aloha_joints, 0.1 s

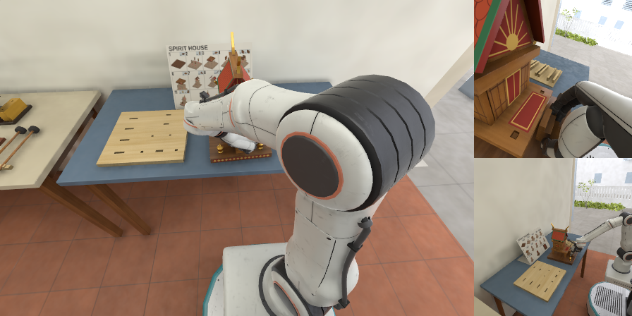R joints -30 7 118 -69 76 127, 560 99 44, 35 3 -94, 8 -100 0, 40, tips 21 36 176, 33 97 178, 9 97 178, -14 61 79, -31 59 72. Torso joints 354. Base. Head -4 51. Camera 17 152 615, 63 -4 -78, -7 -100 0
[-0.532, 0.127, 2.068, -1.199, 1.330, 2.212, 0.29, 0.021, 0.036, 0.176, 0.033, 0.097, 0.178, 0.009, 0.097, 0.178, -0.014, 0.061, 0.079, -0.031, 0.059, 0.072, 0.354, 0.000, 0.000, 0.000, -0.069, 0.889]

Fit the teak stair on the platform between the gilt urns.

[-0.533, 0.131, 2.066, -1.200, 1.330, 2.213, 0.31, 0.021, 0.035, 0.176, 0.033, 0.098, 0.178, 0.009, 0.099, 0.178, -0.014, 0.062, 0.079, -0.030, 0.059, 0.072, 0.354, 0.000, 0.000, 0.000, -0.070, 0.889]
